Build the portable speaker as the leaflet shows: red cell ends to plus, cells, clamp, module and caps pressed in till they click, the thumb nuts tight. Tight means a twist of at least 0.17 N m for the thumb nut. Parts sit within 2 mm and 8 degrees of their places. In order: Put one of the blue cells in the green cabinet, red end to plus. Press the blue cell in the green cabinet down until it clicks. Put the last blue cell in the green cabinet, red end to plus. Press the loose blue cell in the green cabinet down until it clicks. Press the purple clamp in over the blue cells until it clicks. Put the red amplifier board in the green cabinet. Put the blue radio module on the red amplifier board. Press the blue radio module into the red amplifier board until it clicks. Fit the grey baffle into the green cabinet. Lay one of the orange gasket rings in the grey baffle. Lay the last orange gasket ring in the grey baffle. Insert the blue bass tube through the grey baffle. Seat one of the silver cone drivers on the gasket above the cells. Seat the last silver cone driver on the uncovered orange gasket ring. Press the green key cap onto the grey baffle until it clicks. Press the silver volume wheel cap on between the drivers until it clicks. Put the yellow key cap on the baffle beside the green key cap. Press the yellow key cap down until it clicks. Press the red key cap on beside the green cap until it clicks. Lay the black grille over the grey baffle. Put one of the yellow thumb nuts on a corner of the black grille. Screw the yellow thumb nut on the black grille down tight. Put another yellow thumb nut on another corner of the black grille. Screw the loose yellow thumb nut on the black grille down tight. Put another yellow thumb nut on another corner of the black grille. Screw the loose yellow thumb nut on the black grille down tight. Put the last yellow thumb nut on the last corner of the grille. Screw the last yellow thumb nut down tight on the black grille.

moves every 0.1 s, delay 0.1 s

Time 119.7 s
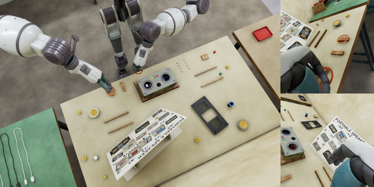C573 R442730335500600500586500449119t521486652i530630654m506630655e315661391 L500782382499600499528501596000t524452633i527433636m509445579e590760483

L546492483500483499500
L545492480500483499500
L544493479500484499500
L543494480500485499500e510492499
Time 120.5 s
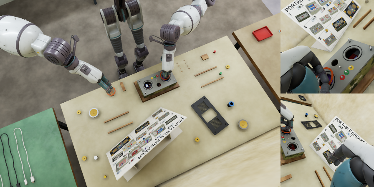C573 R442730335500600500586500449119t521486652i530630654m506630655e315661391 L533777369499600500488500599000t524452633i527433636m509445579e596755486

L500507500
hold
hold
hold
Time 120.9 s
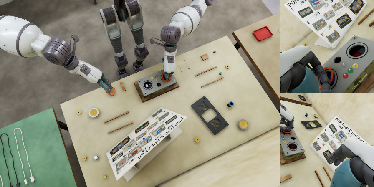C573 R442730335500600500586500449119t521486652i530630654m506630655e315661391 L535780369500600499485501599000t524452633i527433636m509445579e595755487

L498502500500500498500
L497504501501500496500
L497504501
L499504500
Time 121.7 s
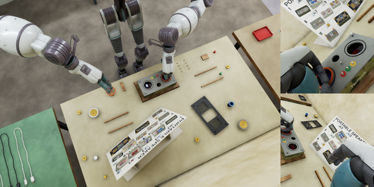C573 R442730335500600500586500449119t521486652i530630654m506630655e315661391 L534782369503600500485501599000t524452633i527433636m509445579e594756486

hold
L500501500500500499500
hold
L500501500500500499500
hold
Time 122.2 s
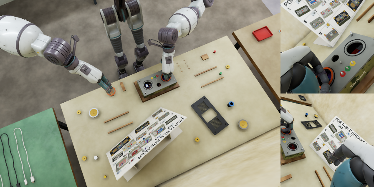C573 R442730335500600500586500449119t521486652i530630654m506630655e315661391 L534782369504600500485501599000t524452633i527433636m509445579e594757486

L500501500500500499500
L500502500
L500502500
L500502500
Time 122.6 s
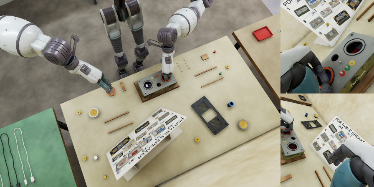C573 R442730335500600500586500449119t521486652i530630654m506630655e315661391 L534783369505600500485501599000t524452633i527433636m509445579e593757486

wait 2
L500500500t501497498i501503498
Lt500501500i500501500
L500499500i500499500
Lt500501500
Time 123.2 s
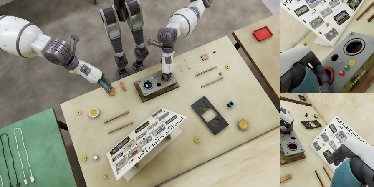C573 R442730335500600500586500449119t521486652i530630654m506630655e315661391 L534783369505600500485501599000t524452633i528433635m509445579e593757486

L500499500t500502500i499496500m500501503
Lt500505500i499494500m500501507
Lt500504500m500502509
Lm500500509
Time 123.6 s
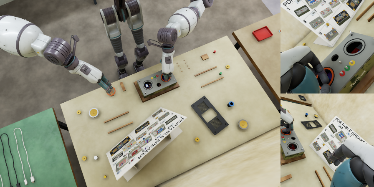C573 R442730335500600500586500449119t521486652i530630654m506630655e315661391 L534782369505600500485501599000t524456633i527428636m509446584e593757486

L500499500m500500506
L499493500
L496488501m500500502
L484488504
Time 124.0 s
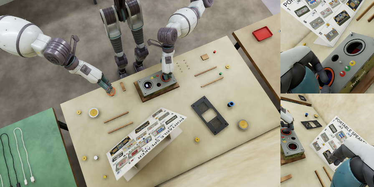C573 R442730335500600500586500449119t521486652i530630654m506630655e315661391 L534781369505600500485501599000t524457633i527426636m509446591e593757485

L469492508500502500500
L457497511500506500500
L450502513500510500500e483512489
L448506514500513501500e484510490
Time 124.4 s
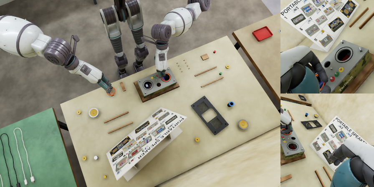C573 R442730335500600500586500449119t521486652i530630654m506630655e315661391 L519778372505600499491501600001t524457633i527426636m509446592e586762480

L449507513500514501500e484510490
L449506511501515501500
L448506507501516502500
L448507497501517502500
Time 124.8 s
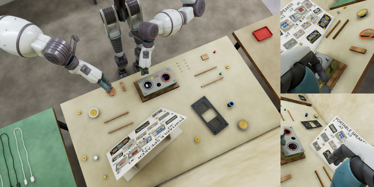C573 R442730335500600500586500449119t521486652i530630654m506630655e315661391 L499780377504600498509501600001t524457633i527426636m509446592e581765476

L451508486501517502500
L456508473500517502500e482500461
L461508465501516502500e483496456
L464507460501515502500
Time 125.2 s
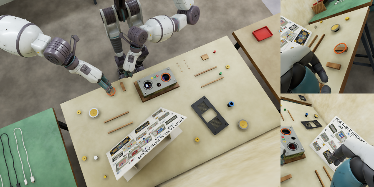C573 R442730335500600500586500449119t521486652i530630654m506630655e315661391 L478784371503600498534501594001t524457633i527426636m509446592e572768463

L466506459500515502500
L470506463500513502500
L475505469500509502500
L481504476500506501500
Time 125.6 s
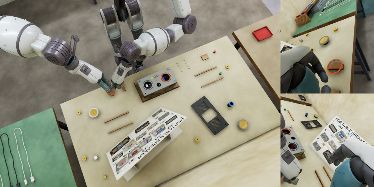C573 R442730335500600500586500449119t521486652i530630654m506630655e315661391 L462787352501600500554500584000t524457633i527426636m509446592e562764441

L487502483500504501500
L494501491
L499501497500501501500
hold
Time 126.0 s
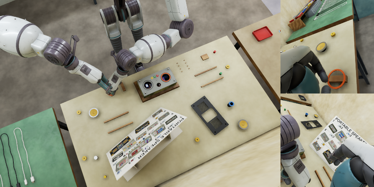C573 R442730335500600500586500449119t521486652i530630654m506630655e315661391 L458788346501600500558500581000t524457633i527426636m509446592e559763436

hold
L496502503
L491505507499500500500
L490509508
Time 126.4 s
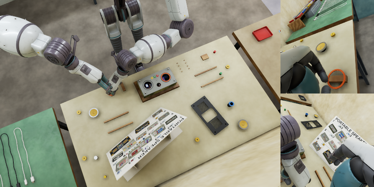C573 R442730335500600500586500449119t521486652i530630654m506630655e315661391 L457789347500600500559500581000t524457633i527426636m509446592e558764437

L493513506
L496516503
L498516501
L500511500
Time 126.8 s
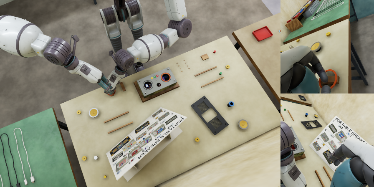C573 R442730335500600500586500449119t521486652i530630654m506630655e315661391 L454794349501600499559500581000t524457633i527426636m509446592e556766440

L500506500
hold
hold
Lt500498500i500501500
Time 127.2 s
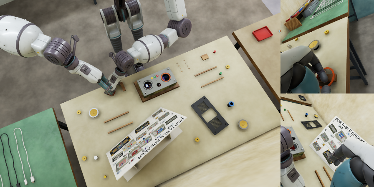C573 R442730335500600500586500449119t521486652i530630654m506630655e315661391 L454796349500600499559501581000t524457633i527427635m509446592e556766440

Lt500495500i500504500
hold
Lt500496500i500504501
Lt500497500i500504501
Lt500496500i500504501
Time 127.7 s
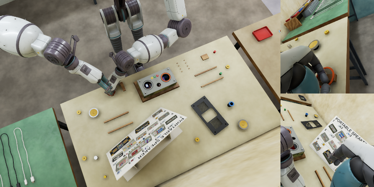C573 R442730335500600500586500449119t521486652i530630654m506630655e315661391 L454796349500600499559501581000t524452633i527431635m509446592e556766440

Lt500500499i500501500
Lt501498498i501502498m500500499
Lt501495497i501505497m500500496
Lt501494497i501506497
